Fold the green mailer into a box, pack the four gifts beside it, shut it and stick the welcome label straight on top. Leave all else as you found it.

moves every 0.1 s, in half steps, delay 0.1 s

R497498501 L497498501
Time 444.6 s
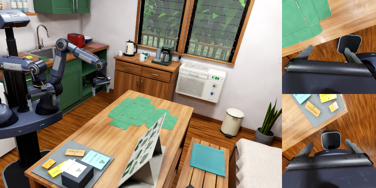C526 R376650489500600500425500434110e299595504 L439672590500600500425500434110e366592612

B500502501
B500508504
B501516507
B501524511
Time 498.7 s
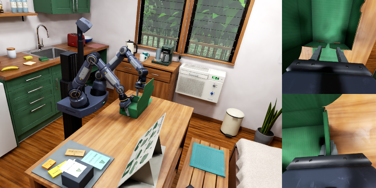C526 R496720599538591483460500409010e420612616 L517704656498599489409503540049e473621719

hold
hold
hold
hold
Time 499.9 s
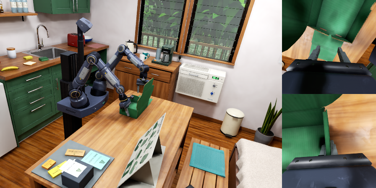C526 R496720599538591483460500408009e419612615 L521698668501600494400502505059e467616724

L517502541503464499500
L521512543502464501500
L523518544502462501500
L522522546500462500500
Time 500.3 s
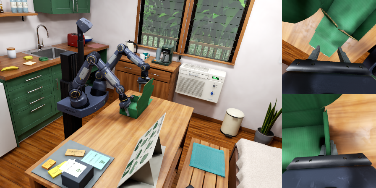C526 R496720599538591483460500408009e419611615 L525699677502600495402501478059e466616726

L523522544500462500500
L523522544500464500500
L524522545500462500500
L523522544500462500500
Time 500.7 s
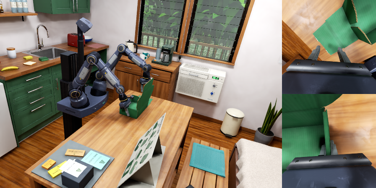C526 R496720599538591483460500408009e419611615 L530704686503600496412501452059e467617727

L524522545500462500500
L523522544500462500500
L524520545501462498500
L523522544501462498500
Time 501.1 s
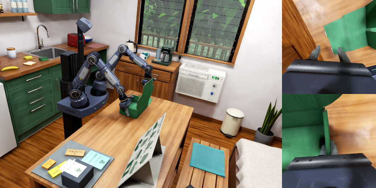C526 R496720599538591483460500408009e419611615 L535709696504600497429501430059e468618728

L520528537500464500500
L515534530499466502500
L509544520500466500500
L505548510498470499500
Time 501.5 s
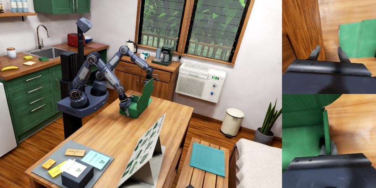C526 R496720599538591483460500408009e419611615 L539715704504600498450500414059e472621728

L501534503498480499500
hold
hold
hold
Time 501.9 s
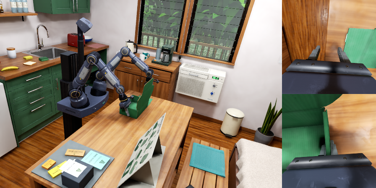C526 R496720599538591483460500408009e419611615 L540721705505600498461500408059e473622728

hold
hold
L499500497
L498500496
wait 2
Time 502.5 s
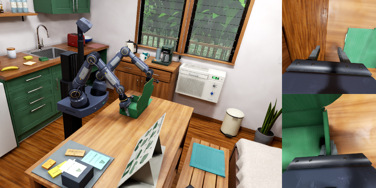C526 R496720599538591483460500408009e419611615 L539721704505600498460500408059e473622727

hold
L497506493
L496514488502500501500
L493514484
L493506484
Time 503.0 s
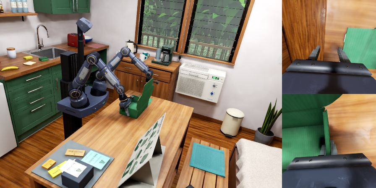C526 R496720599538591483460500408009e419611615 L539723703505600498460500408059e474622726

L493500484
L493500484
L494496487495500501500
L494490487491502504500
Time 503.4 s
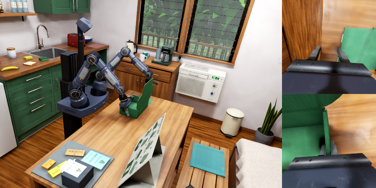C526 R496720599538591483460500408009e419611615 L538723701505600498461500408058e474622726

L494480487483502509500
L491476483475502511500
L489478479468500514500
L488480474468502514500
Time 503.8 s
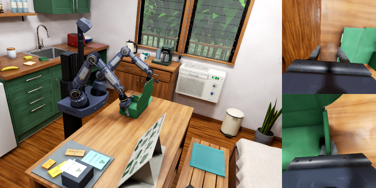C526 R496720599538591483460500408009e419611615 L537719700498599483461484409057e473623731

L486484466468502514500
L481486458467502515500
L478492452469502516500
L476498446471504513500
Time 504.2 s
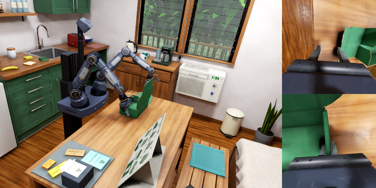C526 R496720599538591483460500408009e419612615 L535715694489592462463461416059e475625736

L481496458475502511500
L484490465480500509500
L485480470483500509500
L485472470484502507500
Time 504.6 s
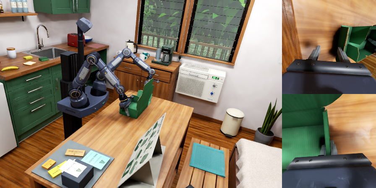C526 R496720599538591483460500408009e419612615 L532713687482584448466446423059e476627738

L489480479490502505500
hold
hold
L499500497
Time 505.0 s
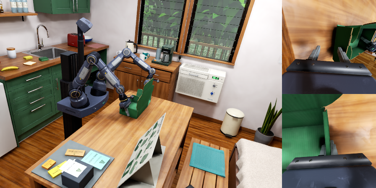C526 R496720599538591483460500408009e419611615 L531711684480581445467441426059e476628739

L499498495498500499500
L491492480493500503500
L482486464488500504500
L478486452491502504500
L476488446
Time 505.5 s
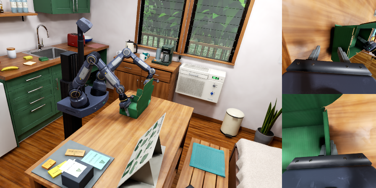C526 R496720599538591483460500408009e419612615 L529709680479577440468436430059e476628739

L476490443
L475492445
L474492442
L473492440
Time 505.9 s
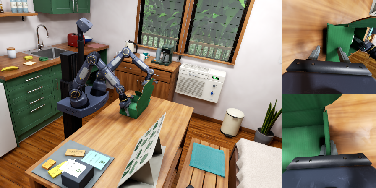C526 R496720599538591483460500408009e419612615 L524707669478577440468436430059e475625735

L472490439
L472490439
L474494442507500497500
L477500449516500493496
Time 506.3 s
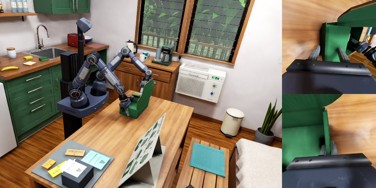C526 R496720599538591483460500408009e419612615 L518705656478577440468436430059e474623730

L485508467525498489500
L493514484532498486491
L498518496534500483500
L500522500535500484492
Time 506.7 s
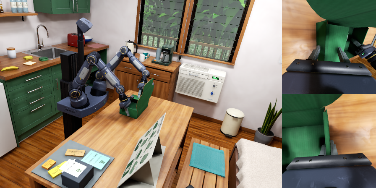C526 R496720599538591483460500408009e419612615 L516707650485588455464453419052e471619721

L502526501535500484500
L502528501535498484490
L503528502530498478490
L504530498524498472500
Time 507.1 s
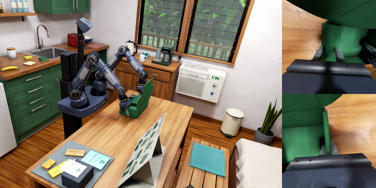C526 R496720599538591483460500408009e420612615 L517711651497598479461480410036e468617711

L505532499518496466500
L507530500512496465497
L510524499502498466500
L511520497492500467500
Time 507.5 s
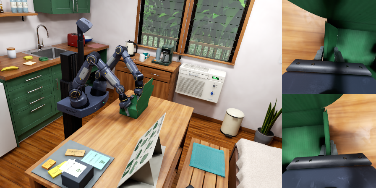C526 R496720599538591484460500408009e419612615 L518716651521597490460499408034e462614704

L511512497487500471500
L507504500488500477490
L507500504493500484474
L506500506
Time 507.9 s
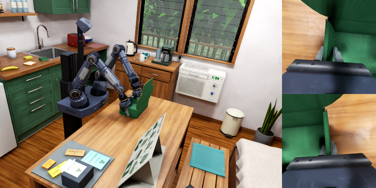C526 R496721598538591484460500408009e420612615 L520718651539591483460500408027e457611703

L507502509
L507502511
L507504509
hold
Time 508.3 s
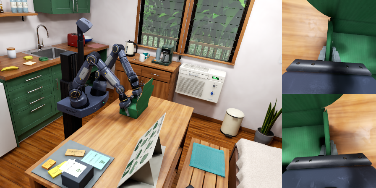C526 R496721598538591484460500408009e420612615 L520717653540590481460498408014e458611705

hold
hold
L502514501
L502522501e512508488
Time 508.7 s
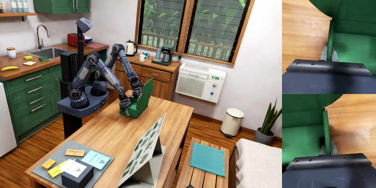C526 R496721598538591484460500409009e420612615 L521717653540590482460499408010e457611704

L502530501
L502536501
L500534500
L500530500
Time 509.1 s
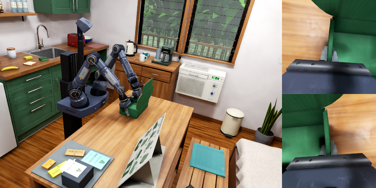C526 R496721598538591484460500408009e420612615 L521720653541589482460500408010e458612703

hold
hold
hold
L503526499
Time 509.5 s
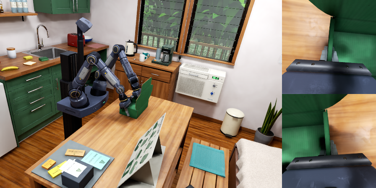C526 R496721598538591484460500408009e420612615 L521720653540590483460500408009e459612703

hold
R501502498500500500500
hold
hold
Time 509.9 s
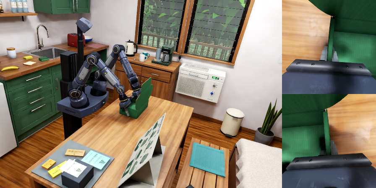C526 R496721598537591484460500408009e420612615 L521720653540590483460500408009e459612703

hold
R500500500500500500500
hold
hold
hold
R500500500500500500522
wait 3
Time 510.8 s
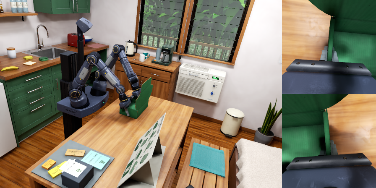C526 R496720599537591484460500408017e419611615 L521720653540590483460500408009e459612703

hold
hold
hold
R500512493488500500500
R496524484473500502500
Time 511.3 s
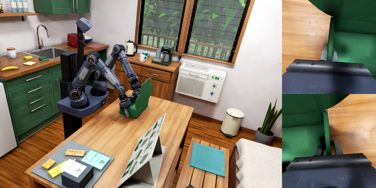C526 R496720598537592484460500408031e420611616 L521720653540590483460500408009e459612703

R494530483472500504500
R496534488
R497536493
R499536495
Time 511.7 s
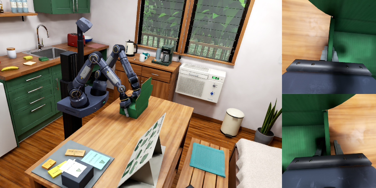C526 R496720597534590473461488409031e422612623 L521720653540590483460500408009e459612703

hold
R500536493
hold
hold
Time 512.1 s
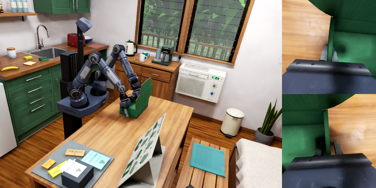C526 R495721597533591474461488409031e422612622 L521720653540590483460500408009e459612703

R500524493
R500514493
R503506499502502489500
R506502506511502486491
R509496508513500487500
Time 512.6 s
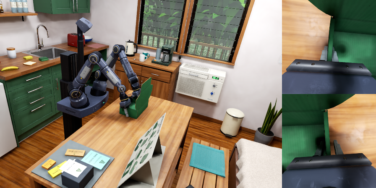C526 R496720597535591476460491409031e420612620 L521720653540590483460500408009e459612703

R513492510511498490500
R510492506507498492500
R506494501
hold
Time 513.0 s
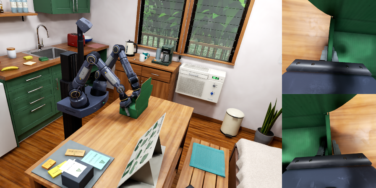C526 R497719599540590483460500408022e419611616 L521720653540590483460500408009e459612703

hold
hold
R500502500
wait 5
R499500497
R500500496
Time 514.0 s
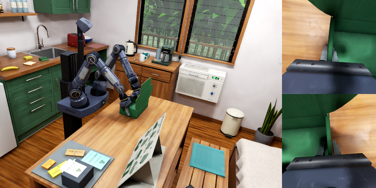C526 R498719599540590483460500408022e419611616 L521720653540590483460500408009e459612703

R499502497
hold
hold
R500500500500500500486 L503526499498500499497
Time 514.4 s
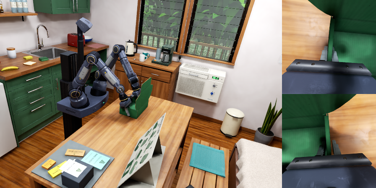C526 R497719598540590483460500408022e419611616 L521720653540590483460500408009e459612703

hold
hold
hold
R502500501
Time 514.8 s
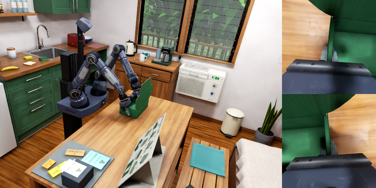C526 R497719598540590482460500408009e419611616 L521720653539590483460500408009e459612703

R502500501500500500497
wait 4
R502494501 L500506500
R500484500 L500486500500500500500
R500460500 L500460500
R497444501 L497442501
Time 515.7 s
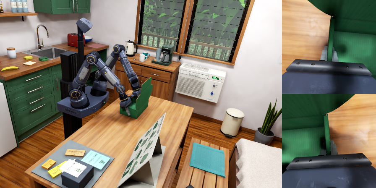C526 R498717598540590482460500408009e416610615 L521718653539591483460500408009e458611706

R495460501 L497456501
R497486501
hold
hold
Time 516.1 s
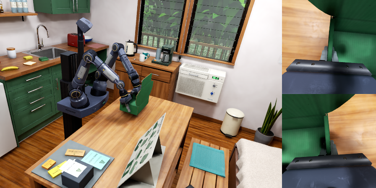C526 R498710598540590482460500408009e413608615 L521711653539591483460500408009e456610709

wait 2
R496500502 L497500501
hold
R496498502 L497498501
hold
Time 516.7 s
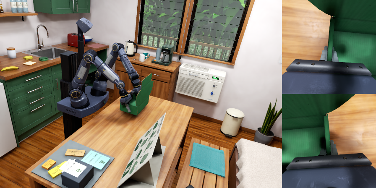C526 R497710598540590482460500408009e413608615 L521711653539591483460500408009e456610709

hold
R497500501
B500498500
B500491500
B500480500
B501469500
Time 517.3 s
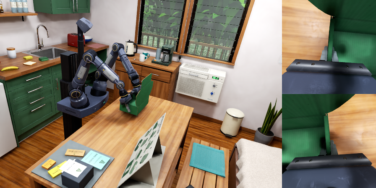C526 R497710596540590482460500408009e411608611 L520712652539591483460500408009e454610705

B501460500
B501453499
B501445499
B502439500
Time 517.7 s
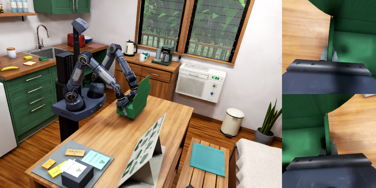C526 R490710579540590482460500408009e404608593 L513712635539591483460500409009e447610687

B502434500
B501431499
L497498498 B501431499
B502432499
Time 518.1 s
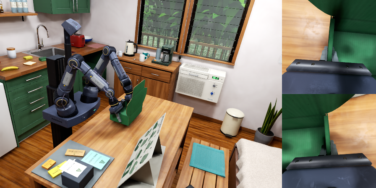C526 R479710553540590482460500408009e393608566 L502712608539591483460500409009e437610660

B502433499
B501437500
B501443500
B501449500
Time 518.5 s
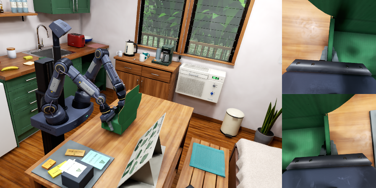C526 R469710527540590482460500408009e383608542 L492712582539591483460500409009e427610636

B501456499
B501465499
B501476500
B500487500
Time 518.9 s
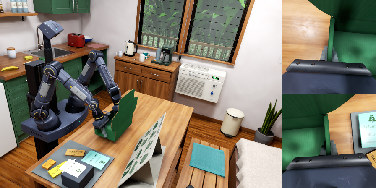C526 R462710510540590482459500409009e377608527 L485711566539591483459500409009e421610621

R500498507499500502500
hold
hold
hold
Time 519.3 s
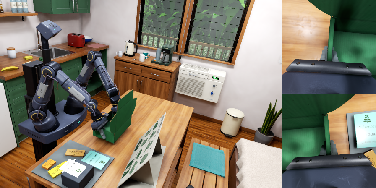C526 R461710509540590482459500409009e377608527 L485712565539591483459500409009e420610620

hold
R497498501
hold
hold
R497512501 L497512501
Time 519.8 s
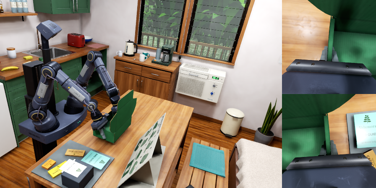C526 R461710509540590482459500409009e377608527 L485712564539591483459500409009e420610620

R499526502502498501500 L497526501499498497500
R499536502 L500536500
R497534501 L500532500
R496524502 L499524502
